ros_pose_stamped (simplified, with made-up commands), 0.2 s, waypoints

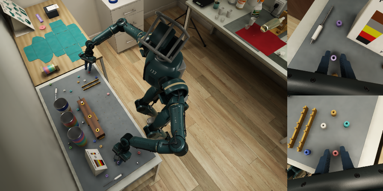R 525 -389 58, 36 35 -87, 71 -71 0, 26. L 476 418 48, 44 24 -87, 50 -87 1, 26. Base. Camera 408 753 1287, -17 -51 -84, -95 32 -1
right_pose: {position: {x: 0.5255, y: -0.3885, z: 0.0575}, orientation: {x: -0.892, y: -0.371, z: -0.240, w: 0.098}}
right_gripper: {position: 0.0259}
left_pose: {position: {x: 0.4761, y: 0.4176, z: 0.0479}, orientation: {x: -0.933, y: -0.251, z: -0.250, w: 0.064}}
left_gripper: {position: 0.0256}
base: {forward: 0.0000, left: 0.0000, turn_left: 0.000}

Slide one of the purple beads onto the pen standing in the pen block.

right_pose: {position: {x: 0.5257, y: -0.3883, z: 0.0576}, orientation: {x: -0.892, y: -0.371, z: -0.241, w: 0.098}}
left_pose: {position: {x: 0.4754, y: 0.4189, z: 0.0329}, orientation: {x: -0.933, y: -0.251, z: -0.250, w: 0.064}}
